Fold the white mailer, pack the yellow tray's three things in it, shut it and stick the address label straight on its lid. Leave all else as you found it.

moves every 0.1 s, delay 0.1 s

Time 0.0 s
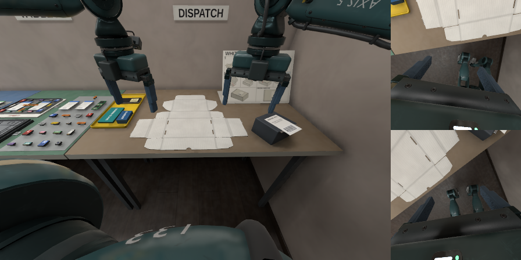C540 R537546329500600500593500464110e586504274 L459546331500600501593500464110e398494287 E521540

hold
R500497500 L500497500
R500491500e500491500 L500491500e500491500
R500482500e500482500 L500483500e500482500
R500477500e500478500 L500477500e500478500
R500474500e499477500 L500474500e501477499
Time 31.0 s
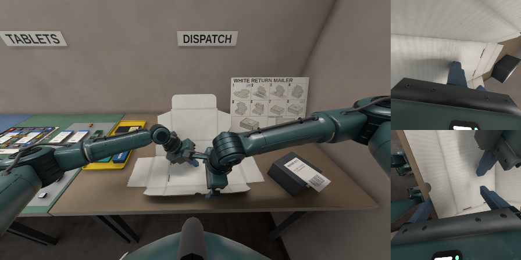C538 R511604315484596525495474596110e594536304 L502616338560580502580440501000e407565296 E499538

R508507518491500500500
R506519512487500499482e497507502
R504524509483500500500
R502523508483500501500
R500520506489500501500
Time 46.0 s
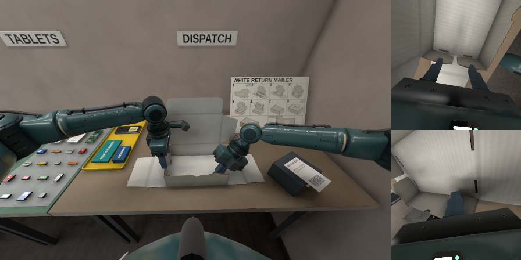C538 R518612318451585481587550500000e609548293 L472600331501600501505501400062e404544298 E499538

R508501513503501496500
R516501524506501492500
R526501525507501490500e501487500
R531502519508501490500e508485494
R521501511505501494500e506492495
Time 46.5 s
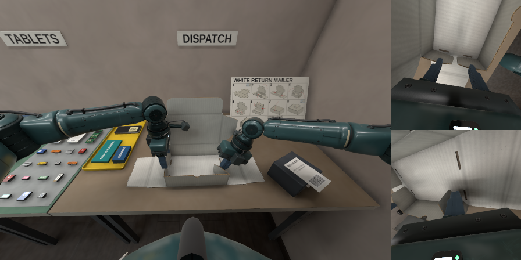C538 R528612328462592492592538503000e610543292 L472600331501600501505501400062e404544298 E499538

R507501504
R500501502500500499500
hold
hold
hold
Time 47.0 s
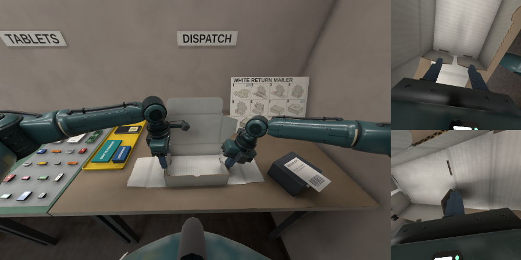C538 R530612328464593493593536504000e611542292 L472600331501600501505501400062e404544298 E499538

hold
R499502501
R499503501
hold
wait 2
R516499510501500505500
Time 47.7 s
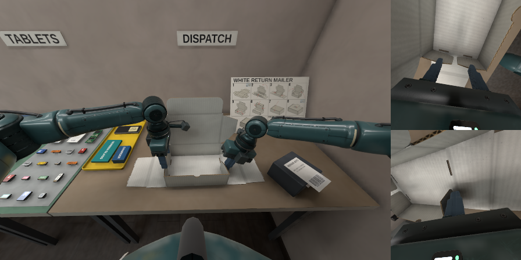C538 R530612328464593493593536504000e610543292 L472600331501600501505501400062e404544298 E499538

R533497520503501511500
R543495526504501514500
R544495531504501515500
R536497541503501516500
R523499550503501516500
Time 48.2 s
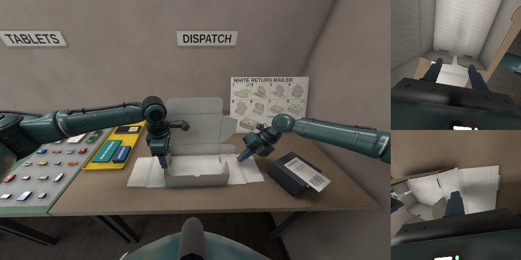C538 R550609344442581499581558505000e620549281 L472600331501600501505501400062e404544299 E499538

R502501552503501515500e478516523
R485504546502501514500e471518527
R471508525501500511500e477517518
R467510501501500508500e492512504
R481506482504502501500e514500486
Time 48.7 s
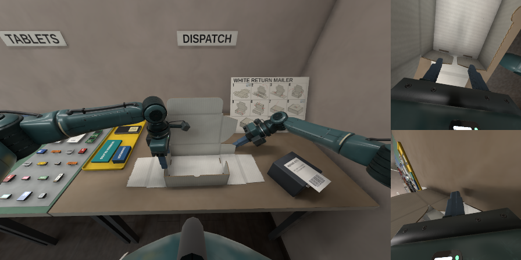C538 R542611360424565502565576506000e610557290 L472600331501600501505501400062e404544298 E499538

R499502471507504495500e529489473
R500499468509504492500
R493499469509504491500
R484499474505503488500
R478499478500501484500
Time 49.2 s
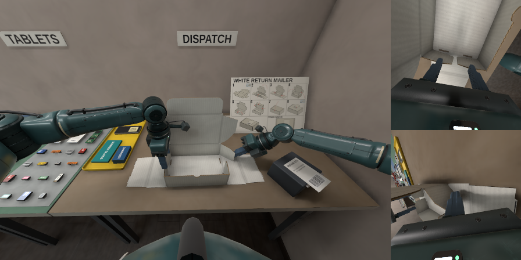C538 R539611344435574518576564511000e621550279 L472600331501600501505501400062e404544299 E499538

R473499485496500481500
R471500492495501480500
R470501501498502482500
R472502508503502484500e464484532
R475502514508503487500
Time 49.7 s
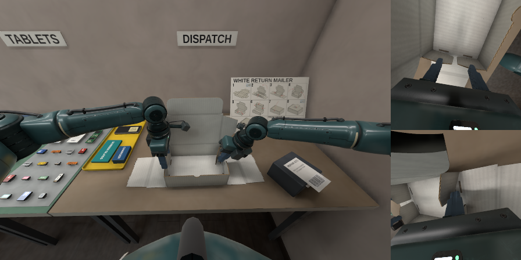C538 R525611340462591516592537508000e611542292 L472600331501600501505501400062e404544299 E499538

R479502518512504489500
R485502517512503493500
R491502514510502496500
R496502509505501498500
R500501502500500500500
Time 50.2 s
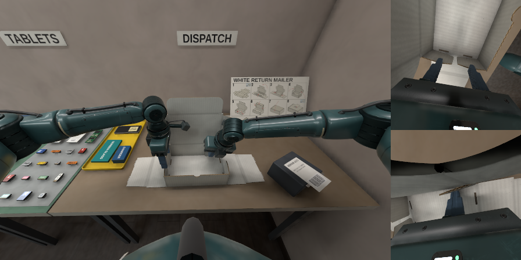C538 R517611347477591536597521509000e596537302 L472600331501600501505501400062e404544299 E499538

R509501492491498504500
R517500481483497509500
R527500481484496515500
R532500487490496517540
R528500493495498510540e530505475
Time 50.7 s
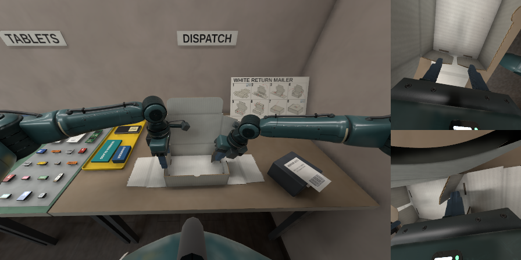C538 R526610340462591516592537508000e607540296 L472600331501600501505501400062e404544298 E499538

R520499496498500500540
R518498498499500494540
R521499498499500492540
R525498498499501491540
R526498497499501490540
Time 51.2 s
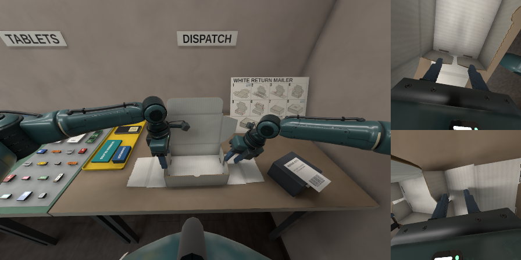C538 R540609337466593514594533507046e617539286 L472600331501600501505501400062e404544298 E499538

R525499497499501489540
R524500497499501489540
R521501498499501489540
R517502498499501489537
R513503499500500490500e498492502
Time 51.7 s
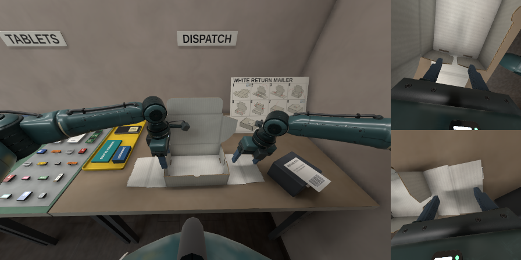C538 R552609335486598513599513505091e618536284 L472600331501600501505501400062e404544299 E499538

R509502500500500493500
R504501500500501496500
R501501501
hold
hold
R501510502499500500500
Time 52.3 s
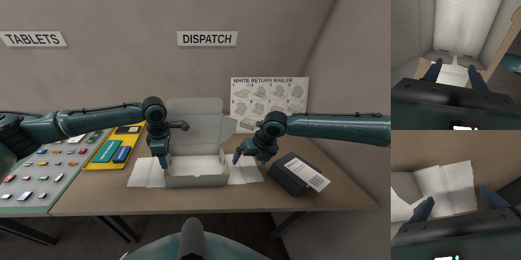C538 R555609335493599514600506505110e617534285 L472600331501600501505501400062e404544298 E499538

R502518502
R501518501500500498500
R498513501500500497500
R494508501500500499500
R492505501500500502500
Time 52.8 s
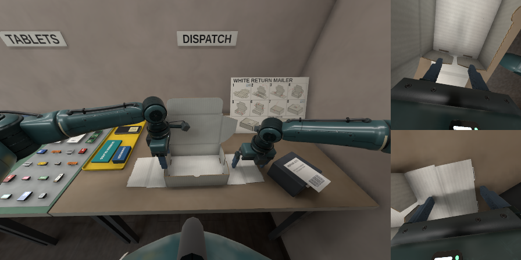C538 R555615335495599514600504505110e616537287 L472600331501600501505501400062e404544298 E499538

R492503501
R491504501499500502500
R492507501
R494508501
R495508501
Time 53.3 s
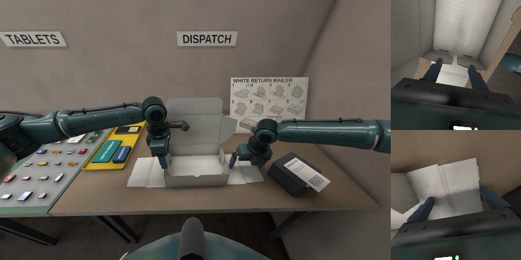C538 R553616335496599514600503504110e614537289 L472600331501600501505501400062e404544299 E499538

hold
hold
R493503501
R492498501499499505500
R492492501500499507500
R491486501500499508500
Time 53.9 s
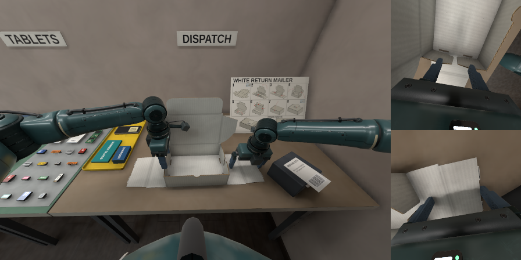C538 R553615335494599513600506504110e615537287 L472600331501600501505501400062e404544298 E499538

R489481501500499510500
R487479501500500513500e510495488
R484478500500500517500
R482479500499499518460
R483484500499499515460
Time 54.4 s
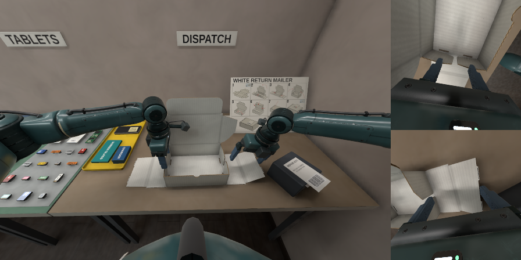C538 R550603335475596513597525504107e620535281 L472600331501600501505501400062e404544299 E499538

R485491500500499511460
R489494501500500507460
R490494502499500504460
R499489503498499498460
R513484505496499492460
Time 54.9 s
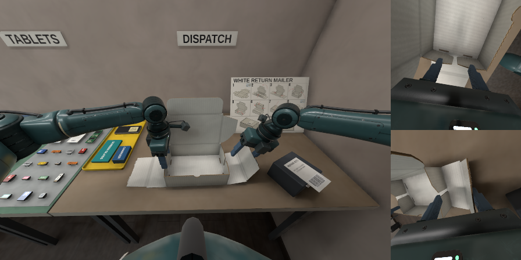C538 R546597334467594511594533504061e621535280 L472600331501600501505501400062e404544298 E499538

R527489506495499488460
R537498505494498487460e499492500
R539508503494499487460e501496498
R536516502495499488466e501498498
R526521502497499492500
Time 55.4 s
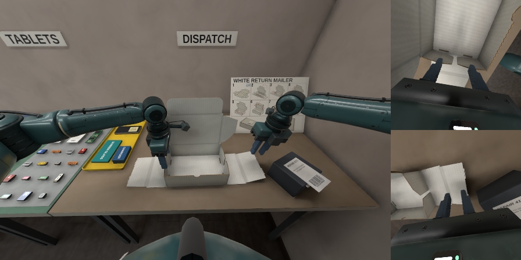C538 R564597336489599502599511505016e620531281 L472600331501600501505501400062e404543299 E499538

R516520502498500496500
R507513501498500498500
R502505502
hold
hold
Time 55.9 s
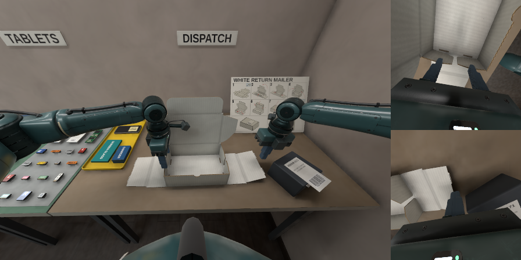C538 R568602336493600499600507505000e620533281 L472600331501600501505501400062e404543298 E499538

R502514501
R505527501500500499500
R504532501500500495500
R498528502500500493500
R492514502500500500500
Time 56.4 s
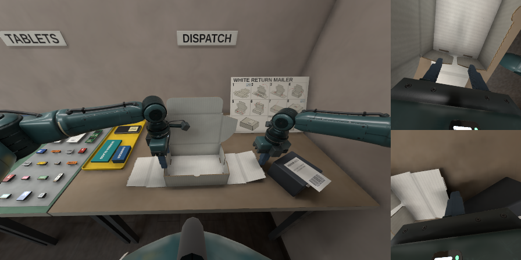C538 R569614336499600500600501505000e618537284 L472600331501600501505501400062e404543298 E499538

R488500501500500509500
R488492501499500515500
R487489501499500518500
R482488502499500519500
R476488504499500520500e504502494
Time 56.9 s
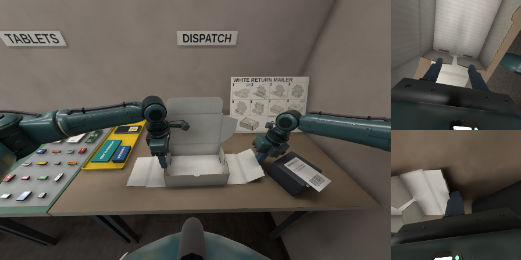C538 R563610336473596499596527504000e622539279 L472600331501600501505501400062e404543299 E499538

R473490505499500520500
R474490505499500519540
R476487505500500518540
R474483506500500518540
R473484506499501517540
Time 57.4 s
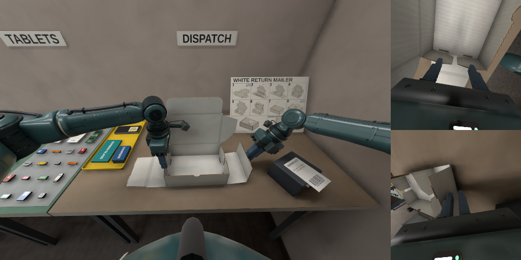C538 R550603338442581497581558504022e623542278 L472600331501600501505501400062e404544299 E499538

R471486505499501517538
R468490504500500517500
R465493502499500516526
R461494501499500511500e492506510
R461494500500500505509e489500514
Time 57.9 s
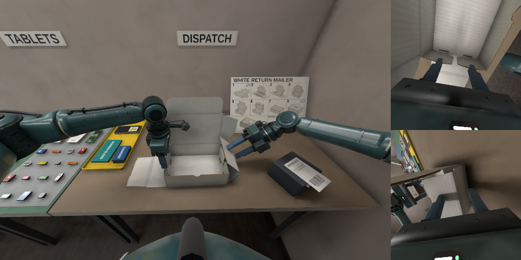C538 R535597338422563496563578503062e621547280 L472600331501600501505501400062e404544298 E499538

R471498500500500491500e487486517
R485504501500500477500e482472522 Le500505500
R493507502502501470500e478464523
R495508503504502469497e473465523
R496509504507503469500e467464523
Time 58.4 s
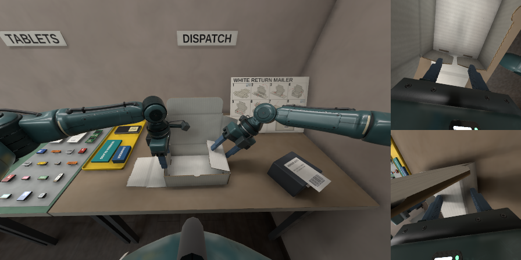C538 R524598338451587500587549504064e609534293 L472600331501600501505501400062e404543299 E499538

R498510504509504469496e463465521
R500509505512503470500e457468520
R501510506514502472493
R503511505514502483500
R504513504514501495490
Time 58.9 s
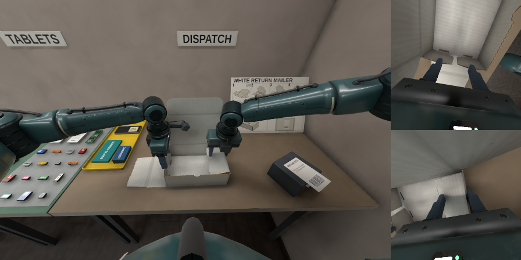C538 R524602339497598522600502505053e591520302 L472600331501600501505501400062e405543299 E499538

R505514502513500500500
R504513501513500501490
R505511501512500501500
R504510500510500501489
R505507501509500500500
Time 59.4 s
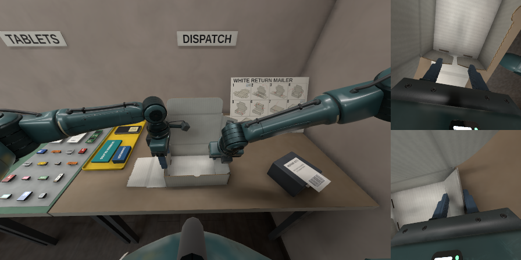C538 R527608340498588547600500505026e592521302 L472600331501600501505501400062e404543299 E499538

R504506501507500500500
R507510501e509515499
R509514501500501500495
R508512502
R505508502498500498479
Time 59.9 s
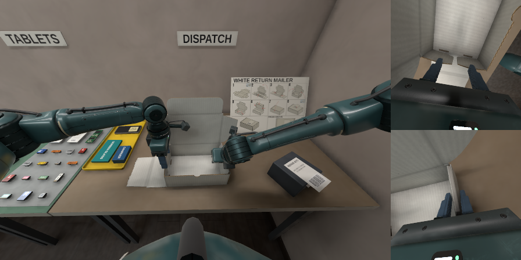C538 R529611339496584554600502505021e595526301 L472600331501600501505501400062e404543299 E499538

R504504502
R504503502499501499500
R503502502
hold
hold
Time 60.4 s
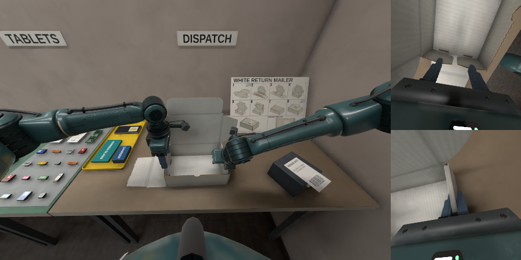C538 R529611339497585553600501505008e595526301 L472600331501600501505501400062e404543299 E499538

hold
hold
hold
hold
hold
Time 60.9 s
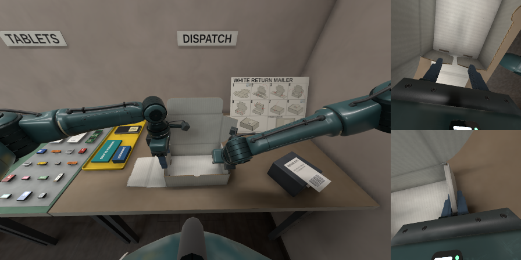C538 R529611339497585553600500505008e595526301 L472600331501600501505501400062e404543299 E499538

R502506502499500500507
R502511502
R502516502
R503520501
R503522501
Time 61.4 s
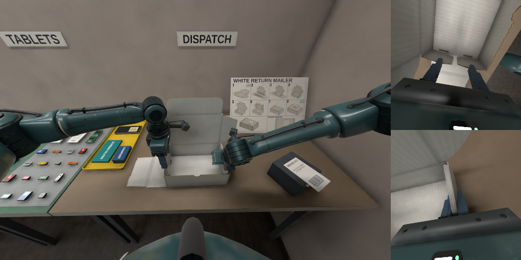C538 R529612340497584554600500505009e595528302 L472600332501600501505501400062e405543299 E499538

R503523501e501517502
R503522501
R503520502500500499507
hold
hold
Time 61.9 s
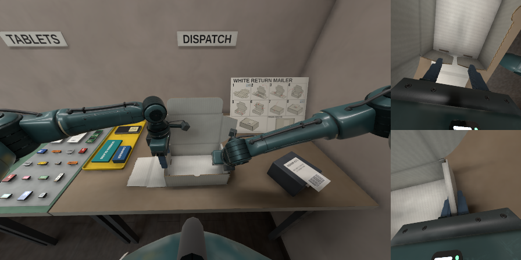C538 R529614340497585552600500505009e595529303 L472600332501600501505501400062e405543299 E499538

R502519503501500500500
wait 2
R503516502501500496490 L498508499
R503513501501500494500 L498500499
R503512501501501494500 L497492499
L495486500500498500540
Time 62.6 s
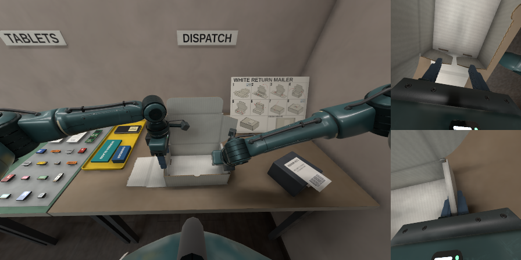C538 R529613339498585552600499505009e595529302 L472599330500600500505500400064e404542298 E499538

L492490501499487497540
L490498502498474495540
L487502503498464493500
L485502504498457492500e477502483
L483502504498455491500e477502481
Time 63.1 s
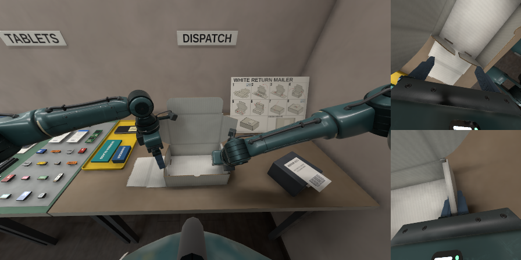C538 R529613339498585552600498506009e595529302 L465596331511599501554495416106e396543292 E499538

L483502504498454491500e476503479
L483504504497454491500e478503479
L481507505498455493500
L477516503499459497500
L474526501499465502500
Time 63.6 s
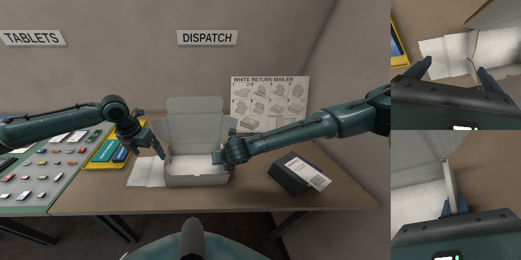C538 R529613339498585552600498506009e595529302 L454598332519597512597483485110e384544281 E499538

L478531499499478507500
L485529498500492509500
L492517498500499507500
L497506500
hold
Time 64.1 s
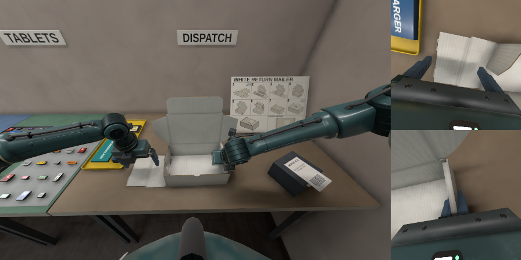C538 R529613339498585552600498506009e595529302 L447609331506599515600494505110e384547280 E499538

hold
L499510500
L498518500
L499518500
L501513501
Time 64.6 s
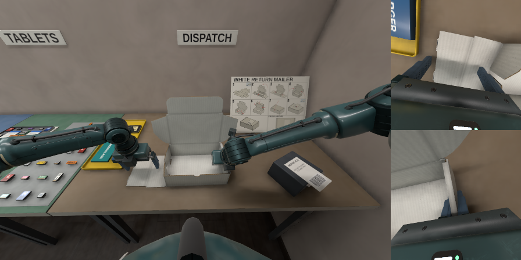C538 R529613339498585552600498506009e595529302 L447614331505599514600494504110e384549280 E499538

L505508501
R503512501 L508505502
L511505501500500498500
L512506501
L510507501
